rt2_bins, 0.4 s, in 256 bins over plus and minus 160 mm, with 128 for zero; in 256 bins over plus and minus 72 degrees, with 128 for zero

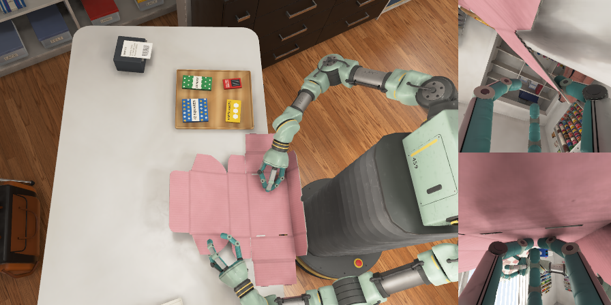R 491 -66 878, 22 74 -63, -73 56 39, 10, tips 0 -10 145, 10 8 146, -13 8 147. L 697 136 952, 50 -86 -10, 43 35 -83, 58, tips 0 45 147, 28 -16 146, -28 -16 146. Base. Camera 746 259 2100, -9 -35 -93, -100 5 8

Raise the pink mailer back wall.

0 128 128 128 128 128 128 205 128 125 129 130 127 128 128 128 128 71 107 120 151 120 90 255 128 108 122 108 140 118 148 140 118 128 128 128
